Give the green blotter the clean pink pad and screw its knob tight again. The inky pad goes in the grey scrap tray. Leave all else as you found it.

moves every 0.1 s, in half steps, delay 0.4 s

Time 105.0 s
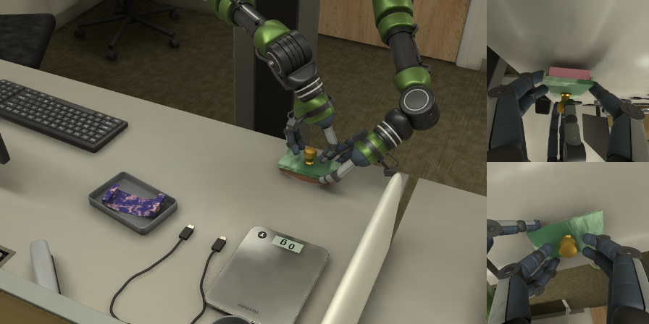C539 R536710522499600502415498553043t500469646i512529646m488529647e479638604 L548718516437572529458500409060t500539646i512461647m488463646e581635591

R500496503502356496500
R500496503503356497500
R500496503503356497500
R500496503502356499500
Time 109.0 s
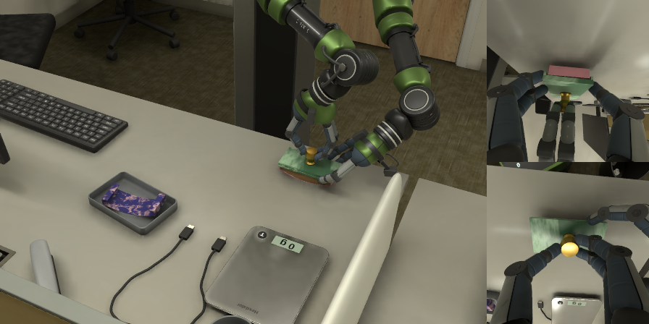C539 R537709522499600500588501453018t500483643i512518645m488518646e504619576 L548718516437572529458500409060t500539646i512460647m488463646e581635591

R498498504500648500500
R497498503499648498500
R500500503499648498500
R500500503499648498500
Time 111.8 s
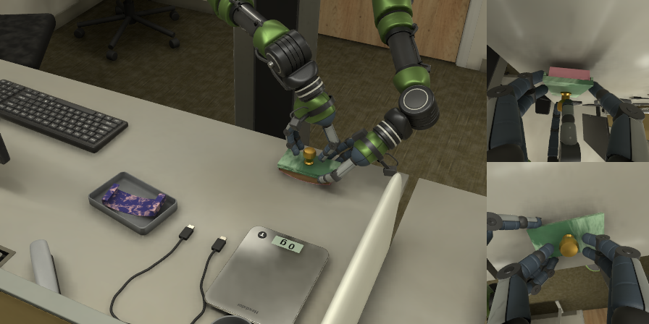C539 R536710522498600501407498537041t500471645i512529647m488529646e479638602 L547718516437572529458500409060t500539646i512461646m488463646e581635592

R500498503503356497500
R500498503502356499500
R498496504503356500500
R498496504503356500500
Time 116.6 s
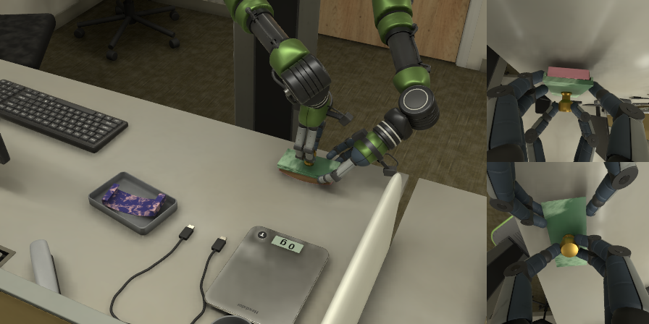C539 R536710522498600500438499421018t500483643i512517645m488518646e489628582 L547718516437572529458500409060t500539646i512461646m488463646e581636592

R500500500496646498500
R500498500496640498500
R500498500496632498500t500521491i500481493m500481492
R500498500496600498500t500509497i500492497m500492497
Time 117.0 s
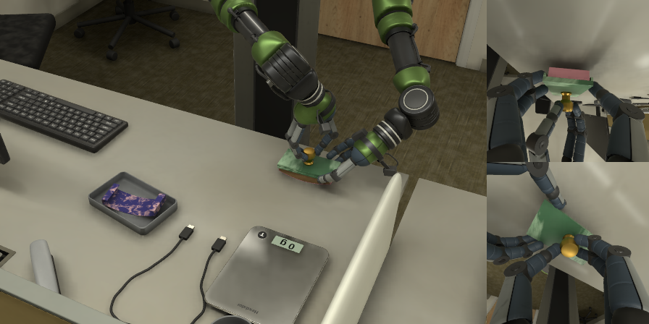C539 R536710522498600501402498482018t500483643i512517645m488518646e483634592 L547717516437572529458500409060t500539646i512461646m488463646e581636592

R503498500496562498500t500499500i500501500m500501500
R501498502496528498500t500498500i500502500m500502500
Rt500497500i500503500m500503500
Rt500497500i500504500m500503500
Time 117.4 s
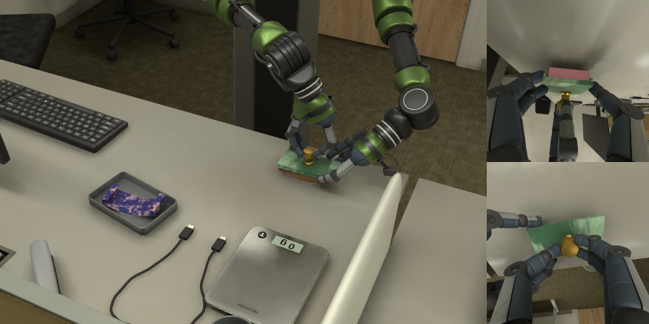C539 R536710522498600502417498556018t500483643i512517646m488518646e479638603 L547718517437572529458500409060t500539646i512461646m488463646e581635592

R498498501500502500500t500492501i500509500m500508500
hold
Rt500494501
Rt500496501i500503501m500503501
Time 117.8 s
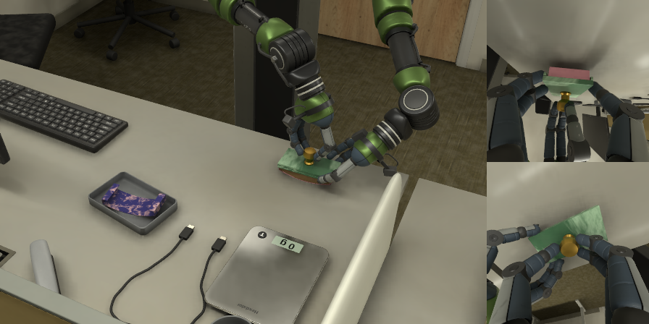C539 R536710522499600500429499571025t500479644i512521646m488521646e478639606 L547718516438572529458500409060t500539646i512460646m488463646e581635592

R498500501500486500500
R498500501500450500500
R500500503500414500500
R501498502502384499500
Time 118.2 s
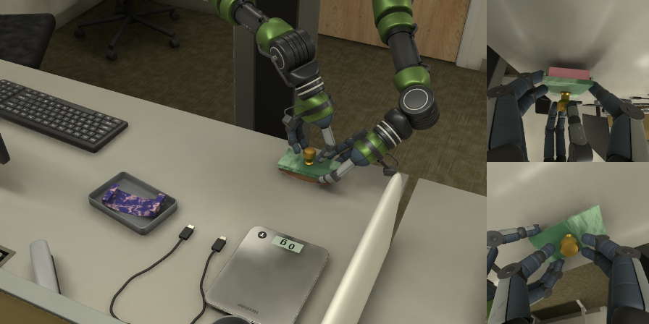C539 R536710522499600501430499571040t500471645i512529646m488528646e478639606 L547718516437572529458500409060t500539646i512460646m488463646e581635592

R501496502500370497500
R501496502500360497500
R501498502500356497500
R501498502500356497500
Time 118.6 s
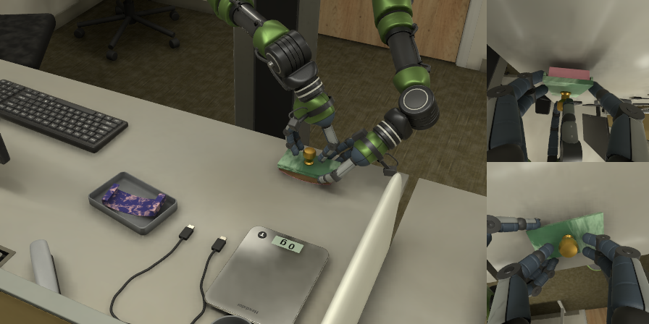C539 R536710522498600501412498548042t500470645i512529647m488529647e479638604 L547718517437572529458500409060t500539646i512460646m488463646e581635592

R500498503503356497500
R500496503503356497500
R500496503502356499500
R498496504502356499500
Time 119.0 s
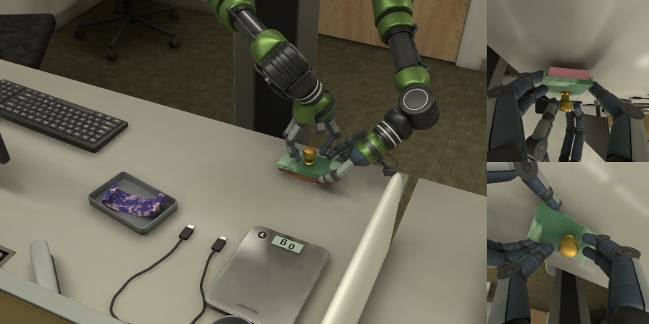C539 R536710522499600500407499463042t500470645i512529647m488529647e483634591 L547718516438572529458500409060t500539646i512460646m488463646e581635592

R497496503502356499500
R498496504503356500500
R497496503501356502500
R498496504501356502500
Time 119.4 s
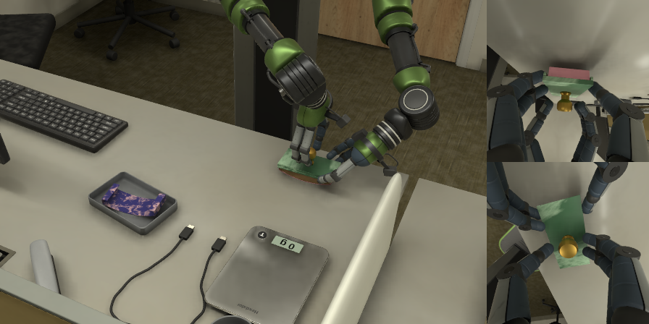C539 R536710522500600499463499407042t500470645i512529647m488529647e491625578 L547718516438572529458500409060t500539646i512460646m488463646e581636592

R497498503500356500500
R497496503500356500500
R497498503500356500500
R497498503501356502500
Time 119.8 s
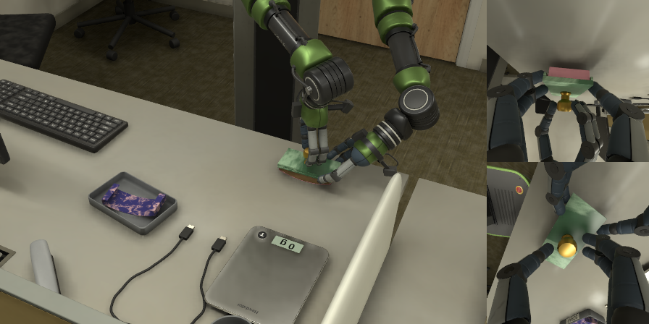C539 R536710522500600500532500405042t500470645i512529647m488529647e499619572 L547718516437572529458500409060t500539646i512460646m488463646e581636592

R497498503498356501500t500503500i500496500m500496500
R497498503498356501500t500506499i500495499m500494499
R497498503498356501500t500502500i500497500m500497500
R498498501498356501500t500507498i500494498m500494498
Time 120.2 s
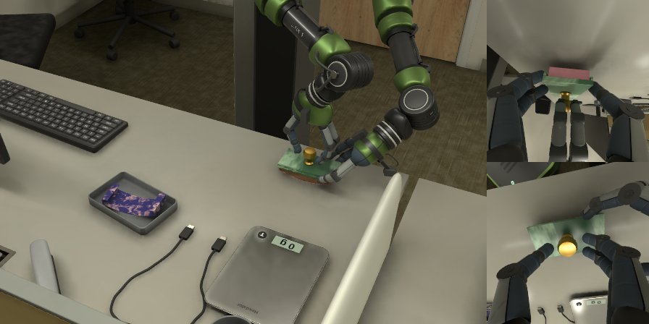C539 R536710522501600500595499468042t500470645i512529647m488529647e502621579 L547718517437572529458500409060t500539646i512460646m488463646e581636592

R498498501498356501500t500500501i500499500m500500501
R498498501500356500500m500501500
R498498501499360498500i500502501
R497498500497386500500m500501500
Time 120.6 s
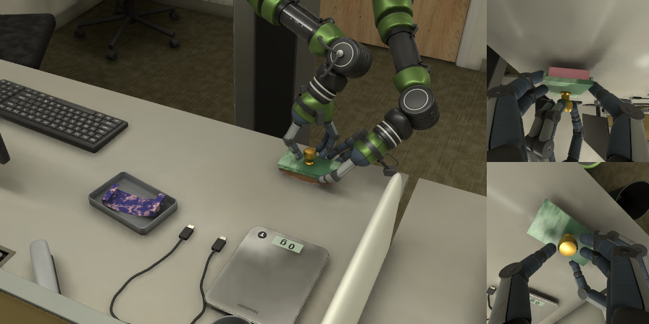C539 R536710522500600501589499546033t500474645i512525646m488525646e496630592 L547718517437572529458500409060t500539646i512460646m488463646e581636592

R497498500497418500500t500504500i500497500m500497500
R498498501497452500500t500506500i500490500m500490500
R498500501499474498500i500493500m500490500
R498500501499492498500t500506500i500495500m500495500
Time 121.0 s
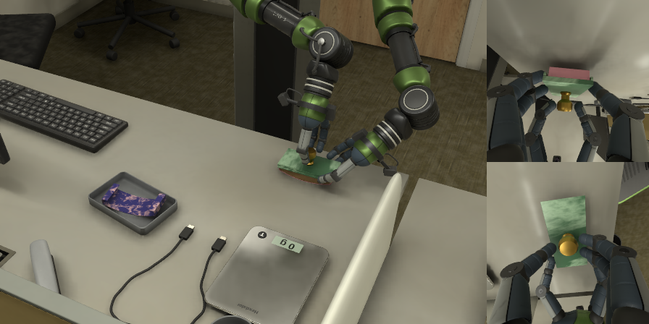C539 R536710522500600501530499595034t500474646i512525646m488525646e486636602 L547718516437572529458500409060t500539646i512460646m488463646e581635592

R497500503500508500500t500501500i500499500
R497500503500548500500t500511496i500491497m500492497
R498500504502590499500t500522490i500482493m500483493
R498500501500626500500t500528485i500477490m500478490
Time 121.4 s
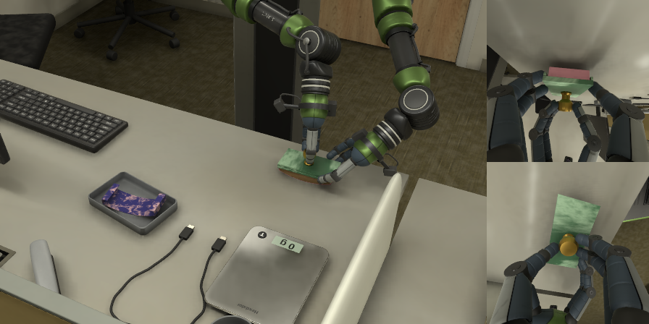C539 R536710522500600500509500600022t500479646i512519647m488518647e483637604 L547718516437572529458500409060t500539646i512460646m488463646e581635592

R498498501500640500500
R498498501498646501500t500528486i500476490m500477490
R497498503500646503500
R497498503500646503500i500475489m500476489
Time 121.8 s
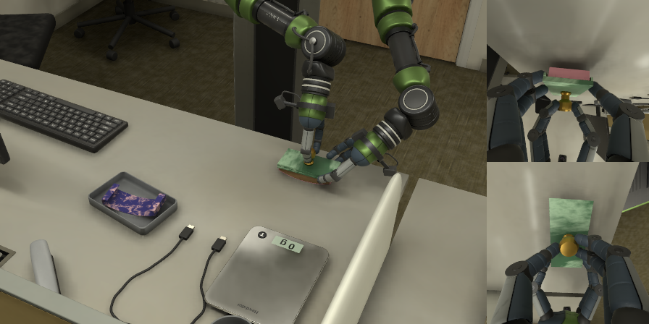C539 R536710522500600501537499593019t500482645i512518646m488517646e486637602 L547717516438572529458500409060t500539646i512460646m488463646e581635592

R497498503501646502500
R498498504501646502500
R498498504501648502500
R498498504501648502500
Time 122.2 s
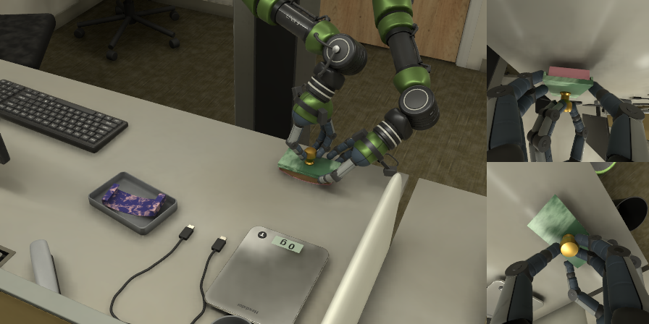C539 R536710522501600500593499537018t500483644i512518646m488517646e495631592 L547718516437572529458500409060t500539646i512460646m488463646e581635592

R498498504503648500500
R498498504503646500500
R498498504502646499500
R498498504502646499500
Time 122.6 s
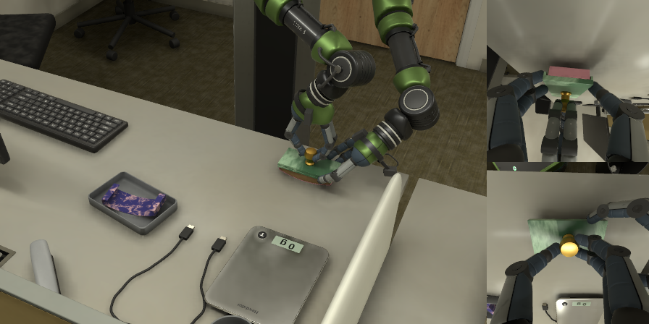C539 R536710522500600499590499457018t500482644i512518646m488517646e502622579 L547718516437572529458500409060t500539646i512460646m488463646e581636592

R498498504502648499500
R500498503500648497500
R500498503500648497500
R501498502500648497500
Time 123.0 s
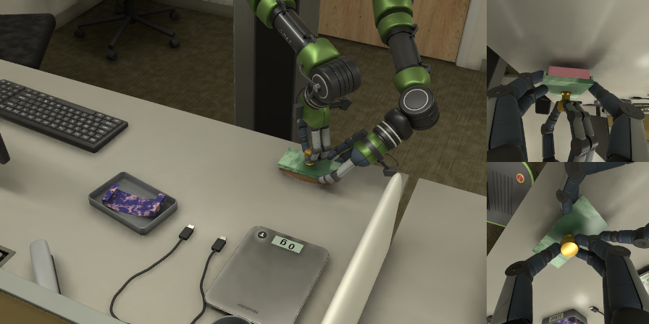C539 R536710522499600499530500405018t500482644i512518646m488517646e501618572 L547718516437572529458500409060t500539646i512460646m488463646e581636592

R501498502500648497500
R500498500500648497500
R500498500497648497500
R500498500497648497500
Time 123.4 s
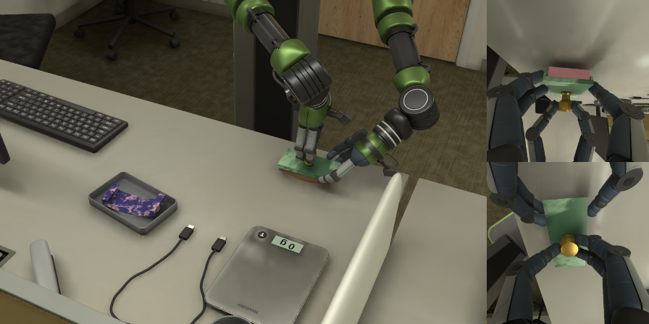C539 R536710522498600500442499419018t500482644i512518646m488517646e489628582 L547718516437572529458500409060t500539646i512460646m488463646e581636592

R500498500497646497500
R500498500497640497500
R500498500496634498500
R502498499496608498500t500514494i500487495m500487495
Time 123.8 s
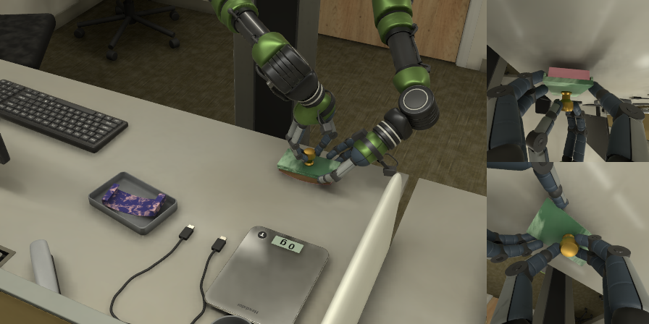C539 R536710522498600501401498488018t500483644i512518646m488517646e481635595 L547718516437572529458500409060t500539646i512460646m488463646e581636592

R502498499496570498500t500501500i500499500m500499500
R500498500496536498500t500499500i500501500m500501500
Rt500498500i500503500m500503500
Rt500497500i500504500m500504500
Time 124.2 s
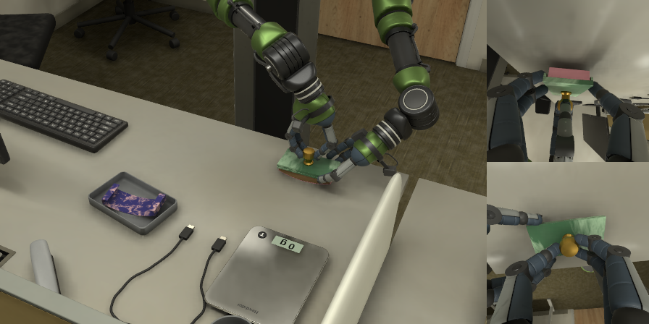C539 R536710522499600502415498553018t500482644i512518646m488517646e479638603 L547717517437572529458500409060t500539646i512461646m488463646e581635592

Rt500492500i500508500m500509500
Rt500490500i500508500m500510500
Rt500493500m500507500
hold
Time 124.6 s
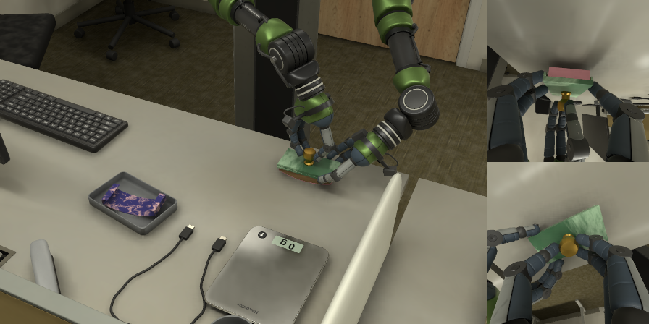C539 R536710522500600500429500571023t500479645i512520646m488519646e478639606 L547718516437572529458500409060t500539646i512460646m488463646e581635591

R498498501500476500500
R500498503500440500500
R498498501500404500500
R501498502502378499500t500500501
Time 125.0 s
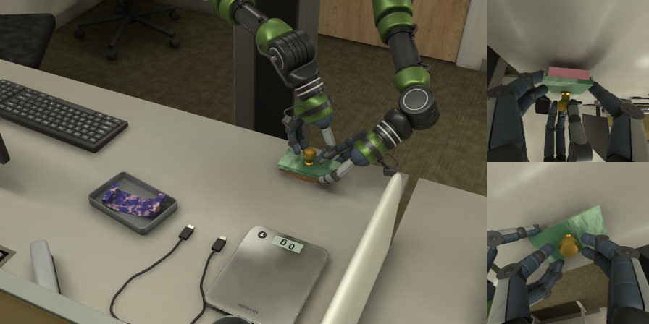C539 R536710522500600500429500571041t500470645i512528646m488528646e478639606 L547718516437572529458500409060t500539646i512460646m488463646e581635592

R501498502502364499500
R501498502500356497500
R501496502500354497500
R500496500500354497500
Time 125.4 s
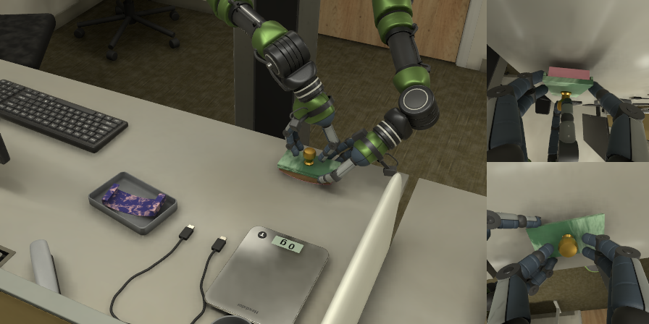C539 R536710522499600500410499543042t500470645i512529646m488529646e478638604 L547718517437572529458500409060t500539646i512460646m488463646e581635592

R501496502502354499500
R500496503502354499500
R498496504503354500500
R498496504503356500500
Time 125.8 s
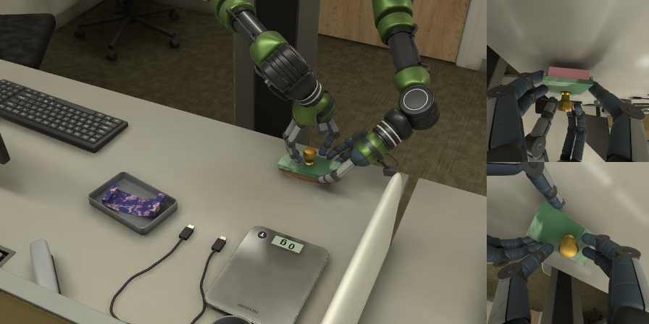C539 R536710522499600500406499466042t500470646i512529646m488529646e482635594 L547718516438572529458500409060t500539646i512460646m488463646e581635592

R497496503503356500500
R498496504501356502500
R497496503500354500500
R498496504500354500500
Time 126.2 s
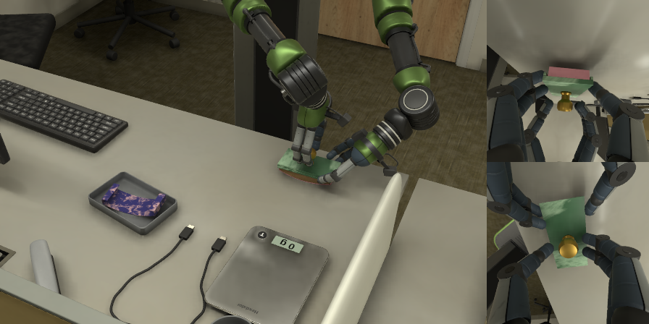C539 R536710522500600499461499408042t500470646i512529646m488529646e490627580 L547718516438572529458500409060t500539646i512460646m488463646e581636592

R497496503501354502500
R497496503501354502500
R497498503501356502500
R498498501500356500500
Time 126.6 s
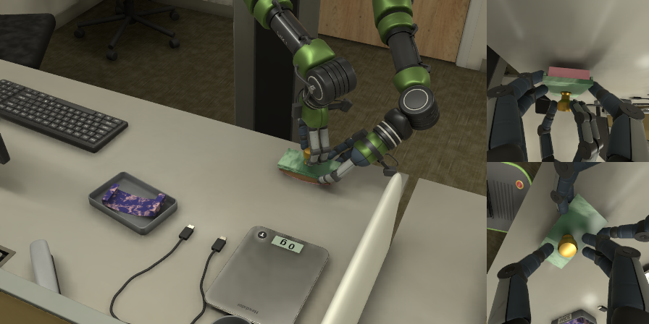C539 R536710522501600500550499413042t500470646i512529646m488529646e501618573 L547718516437572529458500409060t500539646i512460646m488463646e581636592

R497498503500356500500t500501499
R496498501500354500500t500510498i500494499m500494499
R496498501498354501500t500503500i500496500m500496500
R498498501498354501500t500510497i500492498m500492498
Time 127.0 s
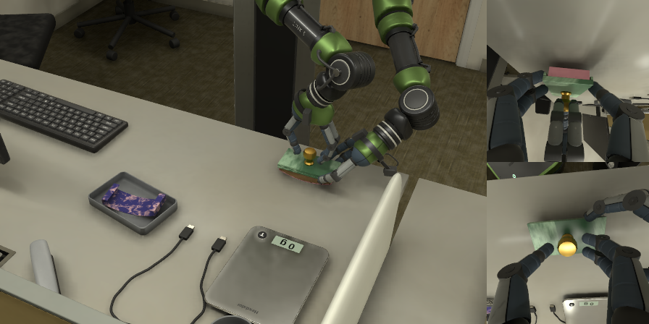C539 R536710522501600501594500467042t500470646i512529646m488529646e503620577 L547718516437572529458500409060t500539646i512460646m488463646e581636592

R498498501498354501500t500498501i500500501m500500501
R498498501499354498500
R498498501499364498500
R497498500499396498500m500501500
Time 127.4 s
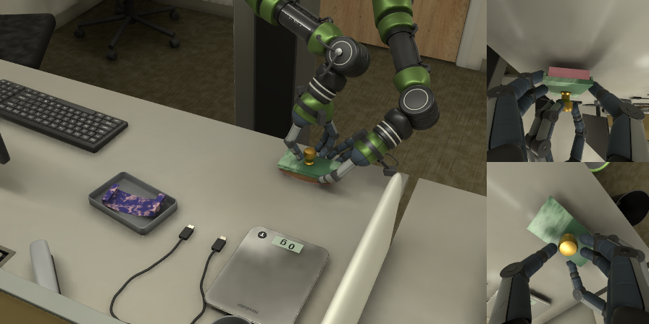C539 R536710522500600501583499555031t500476645i512524646m488524646e495631593 L547718516437572529458500409060t500539646i512460646m488463646e581636592

R497498500497430500500t500505500i500495500m500495500
R498498501499460498500
R498498501499480498500t500505500i500494500m500495500
R498498501499496498500t500505500i500494500m500495500
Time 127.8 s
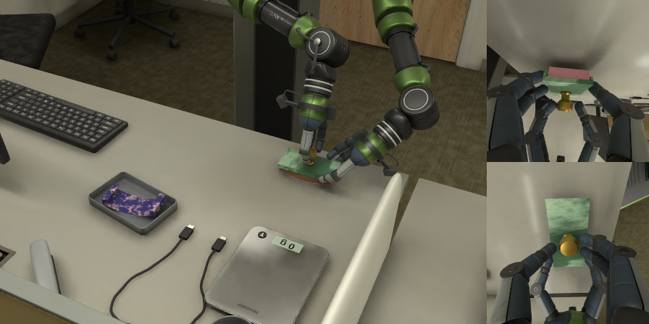C539 R536710522499600502522499598034t500474646i512525647m488525647e485637603 L547718516437572529458500409060t500539646i512460646m488463646e581635592

R497500503500516500500t500505500i500497500m500495500
R498500504500556500500t500502499i500497499m500498499
R498500504500596500500t500513494i500488495m500489496
R498500501500624500500t500524488i500480491m500481492
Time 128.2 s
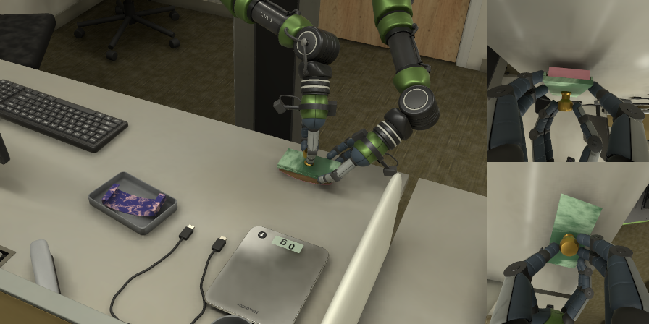C539 R536710521500600501504499600024t500479646i512521647m488520647e483637604 L547718516437572529458500409060t500539646i512460646m488463646e581635592

R500498500498634501500t500529485i500477490m500477490
R500498500500636503500i500477490m500477490
R498496501500636503500
R497496503500636503500
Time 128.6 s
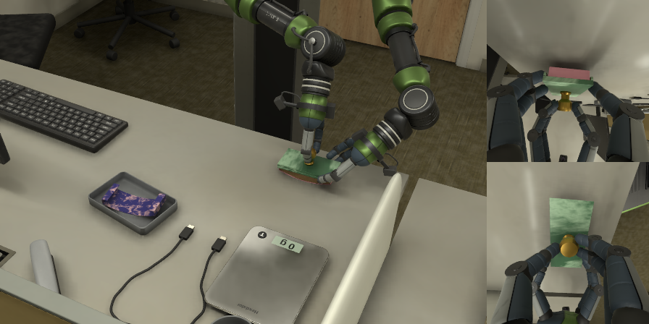C539 R536710522500600501536499593020t500482645i512518646m488518646e486637602 L547718517438572529458500409060t500539646i512460646m488463646e581635592

R497496503500636503500
R497498503500636503500
R497498503501638502500
R497496503501638502500
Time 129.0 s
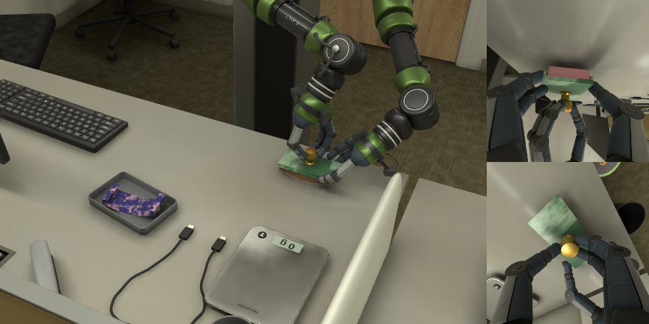C539 R536710522501600501590499543018t500483644i512518646m488518646e495631593 L547718516437572529458500409060t500539646i512461646m488463646e581635592

R497496503501638502500
R498496504501636502500
R498496504503636500500
R498498504502638499500 Lt500495499i500504500
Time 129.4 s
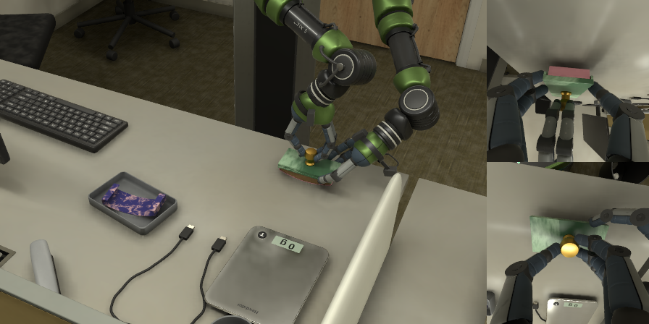C539 R536710522500600500591500459018t500483644i512518646m488518646e503620578 L547718516437572529458500409060t500539646i512461646m488463646e581635592

R500498503502638499500
R500498503500638500500
R500498503502636499500
R498498501500634497500
